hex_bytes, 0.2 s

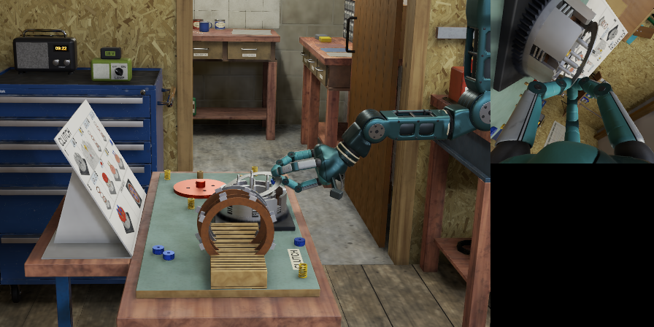R 83 479 1606, -98 19 -4, -19 -98 -7, 0, tips 0 -9 152, 4 2 151, -5 3 151. Base. Camera 597, 0 27 96, 100 -2 0

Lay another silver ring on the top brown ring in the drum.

8027F1804800800800BA3800800800800800800800800800800800800
